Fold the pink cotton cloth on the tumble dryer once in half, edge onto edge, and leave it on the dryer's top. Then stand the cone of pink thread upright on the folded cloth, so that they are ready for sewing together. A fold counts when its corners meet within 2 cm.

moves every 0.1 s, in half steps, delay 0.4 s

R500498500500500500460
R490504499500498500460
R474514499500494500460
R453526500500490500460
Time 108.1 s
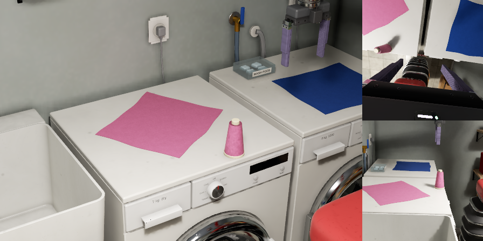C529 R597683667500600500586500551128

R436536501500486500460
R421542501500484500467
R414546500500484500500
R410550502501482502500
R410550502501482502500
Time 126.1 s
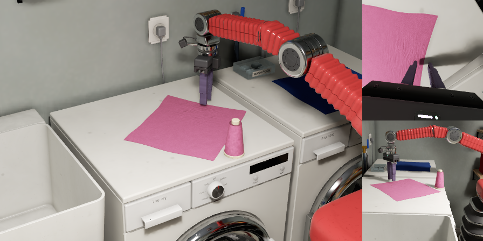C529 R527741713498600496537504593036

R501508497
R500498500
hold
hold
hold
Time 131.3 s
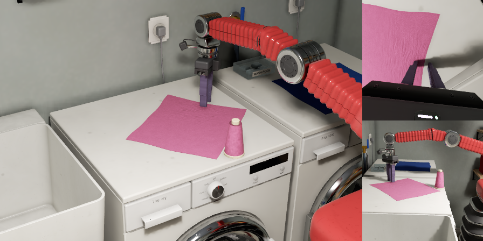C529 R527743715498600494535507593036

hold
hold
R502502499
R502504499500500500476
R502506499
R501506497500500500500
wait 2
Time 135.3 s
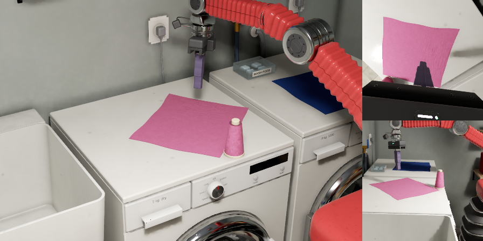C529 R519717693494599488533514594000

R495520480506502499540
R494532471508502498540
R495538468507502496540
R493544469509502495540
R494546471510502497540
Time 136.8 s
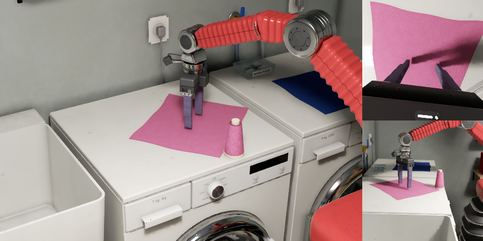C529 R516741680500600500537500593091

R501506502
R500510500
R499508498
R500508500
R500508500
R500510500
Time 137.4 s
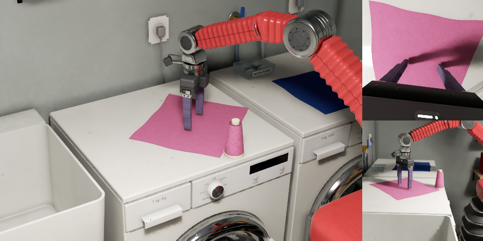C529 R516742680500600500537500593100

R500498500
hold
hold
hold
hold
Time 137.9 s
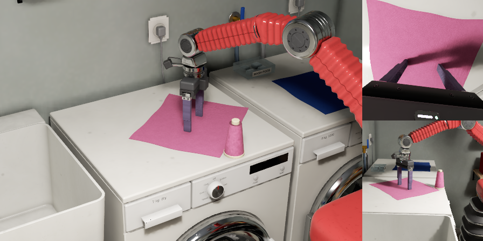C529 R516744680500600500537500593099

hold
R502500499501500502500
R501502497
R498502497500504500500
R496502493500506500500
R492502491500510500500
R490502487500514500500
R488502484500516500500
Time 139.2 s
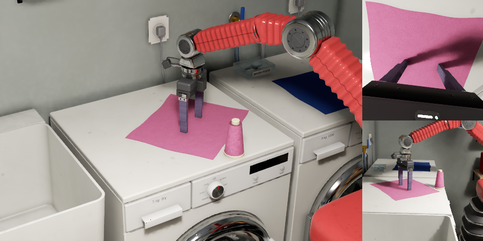C529 R513744678499600500546500589099

R490502487500514500500
R494502490500510500500
R496502493500506500500
R497500495
R499484498
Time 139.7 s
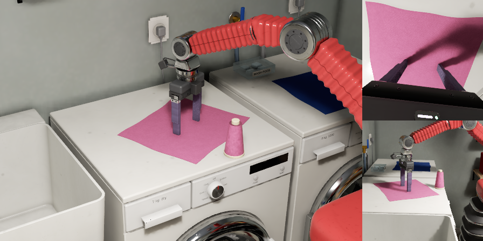C529 R510744674499600500559500581099

R504468502
R519456524
R534458545498502501460
R545472564497502502460
R554490575497500502460
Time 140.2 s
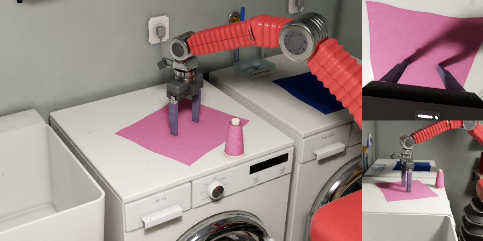C529 R509743673499600500563500578100

R559496579497500502500
R558496577498500504460
R554502570498500504460
R547508563498500501460
R532518542500500500468
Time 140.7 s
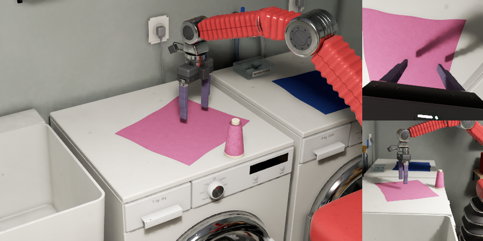C529 R518735686498600498564503577095

R514524520500500500500
R505516504
hold
hold
hold
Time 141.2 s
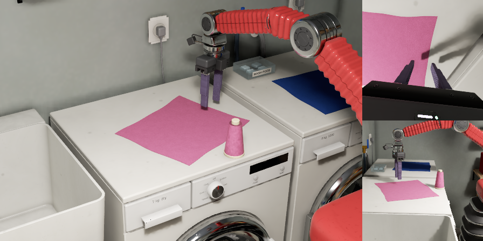C529 R531737703496600496563506577052

R500498500
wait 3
R501498502500498500500
R500500504500496500500
R501502506
R501500506500498500500
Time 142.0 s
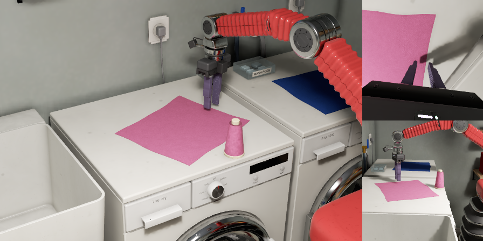C529 R531740704496600496563506577036

R501502506
R501506502
R502510499
R502510499
R500510500
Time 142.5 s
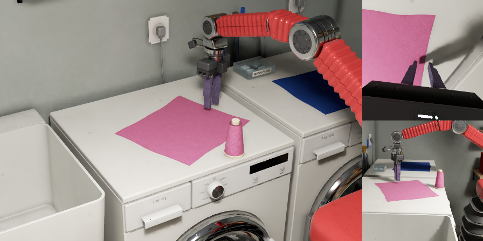C529 R531741706496600495562506579036

R500508500
R499508498
R500498500
hold
hold
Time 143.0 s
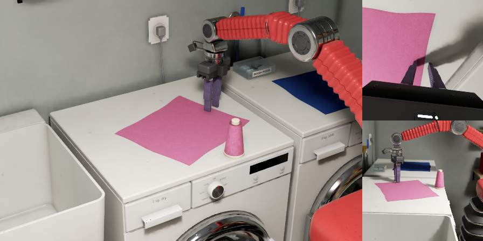C529 R532743706496600495562506579036

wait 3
R499502498
R499504498500500500478
R499506498
hold
hold
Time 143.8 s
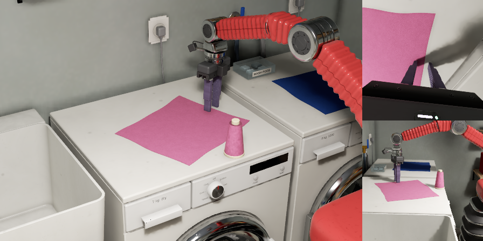C529 R532743706496600496562506579036

hold
hold
hold
hold
R503500498500500500492
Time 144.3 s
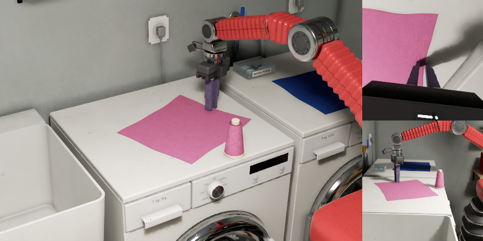C529 R531744706496600496562505579017

R503496498500500500492
R502490499500500500492
R500484500500500500493
R500482500500500500494
R502484499
R501484497
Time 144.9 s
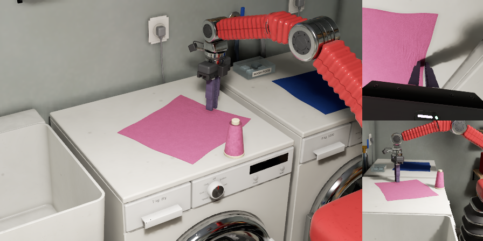C529 R532744706496600495562506579015

R498482497
R497480495
R497480495
R497482495
R498484497
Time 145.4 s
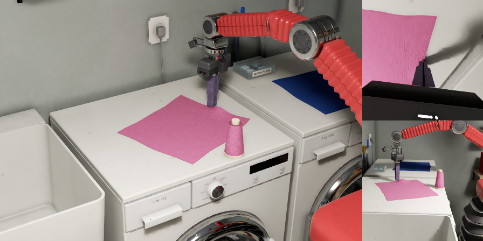C529 R532740706496600495562506579003

R499488498
R499494498
hold
hold
R499474498498500501500
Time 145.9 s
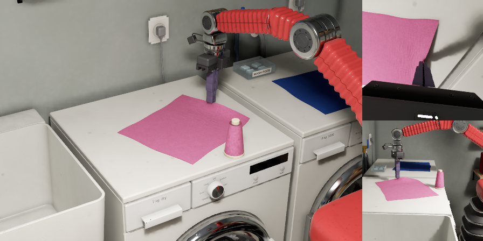C529 R531736705496600495562506579002

R495450491495500503500
R481438472493500504500
R465440453495500503500
R453446437495500503500
R449454430495500503500
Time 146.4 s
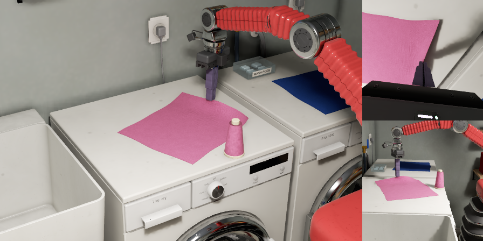C529 R530732704495600494562507578002

R448464429
R447470427
R446478425503500498500
R444484426505500497500
R446494425505500497500
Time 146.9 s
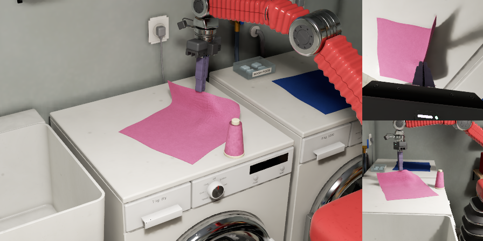C529 R520718690492599490561513578002

R447508427502500496500
R449524430498498501500
R452544436496498505500
R455554436494500506500
R457556440493502504500
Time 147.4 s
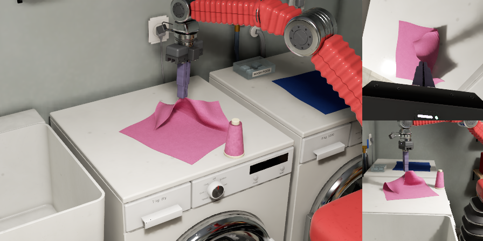C529 R505715669495600493562509578002

R463552450491500505500
R470548457491500508500
R474542464491500508500
R479538468492500507500
R483532475492500507500
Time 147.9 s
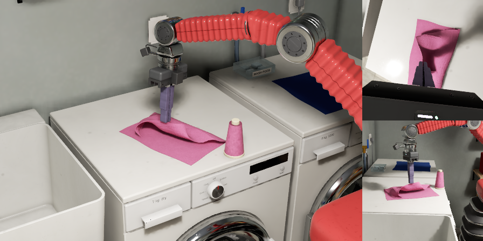C529 R492728652492599489561514578002

R486524480494500506500
R493512488
R497502495
hold
hold
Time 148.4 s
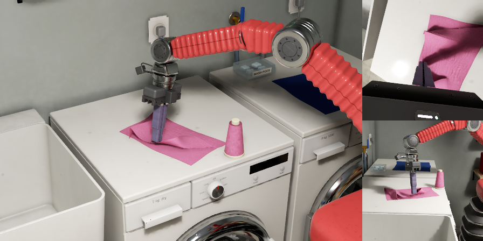C529 R486739644486597481560523577002

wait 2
R499490498502496499536
R501482497502490499500
R503472498504482500500
R509466504506476499500
R522466510506470499500
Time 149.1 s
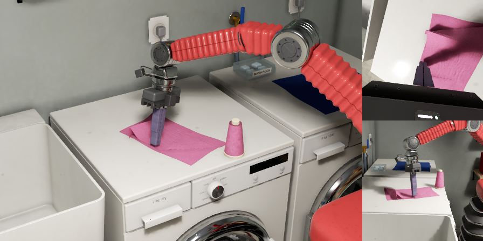C529 R485741643486597481559524577000

R536474518508468498500
R545484524508466498500
R546494526508466498500
R548496530508466498500
R549496527508466498500
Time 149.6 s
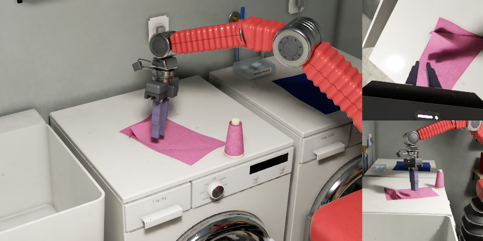C529 R489733645490598483542520589028

R547498528510466497500
R546504526510466497500
R540512525507468496500
R532520518505472497500
R518528510504484500500
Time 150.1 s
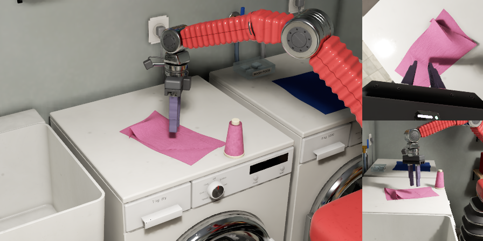C529 R501732652497599489512512599036

R509528504503494501500
R503518501
hold
R500498500
hold
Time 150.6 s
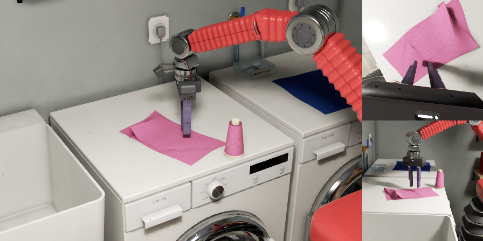C529 R509738657500600494489506599036

hold
R500500500
R500506500501500497500
R500508500
R500508500500500500500
R502508499
R502510499
R500508500
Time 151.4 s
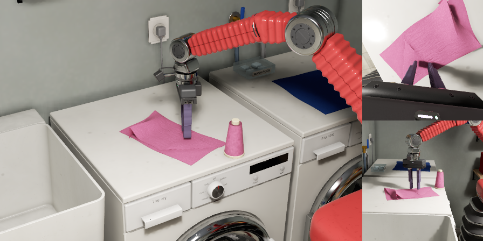C529 R509741657501600494489506599036

R500508500
R502498499
hold
hold
hold
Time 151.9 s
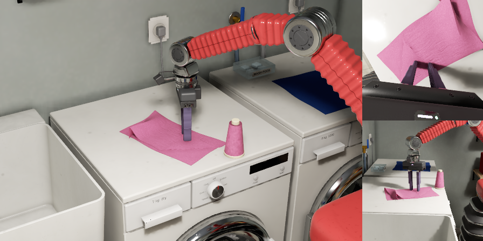C529 R509743657501600494489506599036

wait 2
R499502498
R499504498500500500490
R499504498500500500490
R501504497500500500490
R501504497499500498490
R501504497497500499490
R502504499497500499490
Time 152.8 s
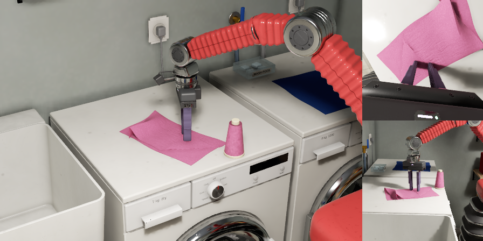C529 R509743657501600495489505599036

hold
R501504497500500500500
hold
hold
hold
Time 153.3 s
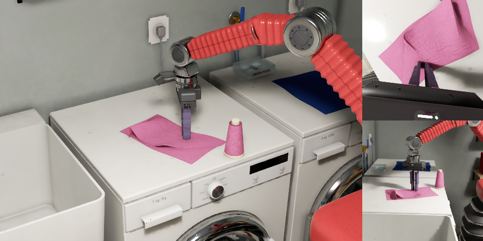C529 R509743658501600494489506599013

R503498498499500498494
R503494498499500498494
R502488499499500498494
R500484500499500498494
R500482500
R500484500500500500495
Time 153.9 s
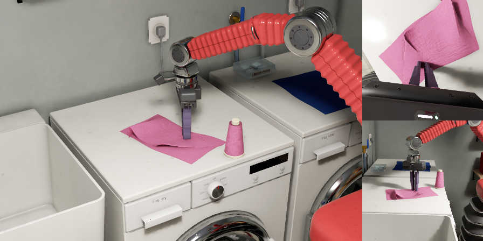C529 R510743657501600494489506599012

R501484497
R501486497
R501486497
R501488497
R501490497
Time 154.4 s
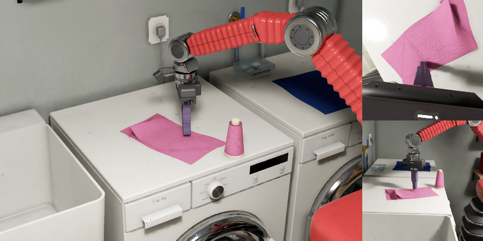C529 R510740657502600494489506599000

R501492497
R501494497
hold
hold
R496510500504500502536
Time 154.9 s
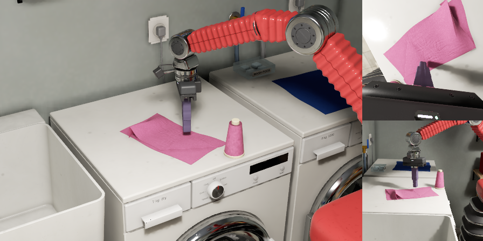C529 R510737657502600494489506599000

R492522502507498503500
R495516503
hold
hold
hold
hold
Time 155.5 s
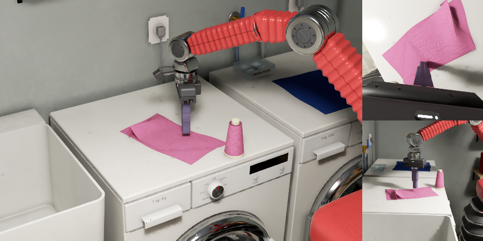C529 R509739657501600496488504599000

hold
hold
hold
R501500497
R501506497
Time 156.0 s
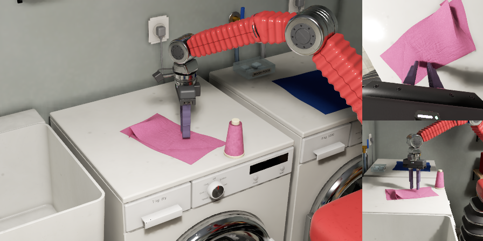C529 R509740657501600497488503599034

R500508500
R500510500
R500508500
R500508500
R502508499
R502510499
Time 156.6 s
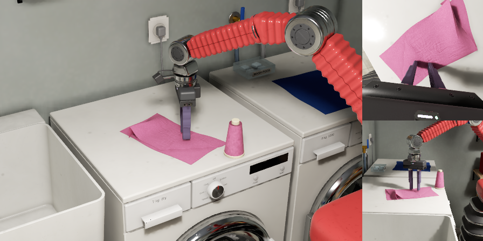C529 R509741657501600497488503599036

R502498499
hold
hold
R500498500
hold
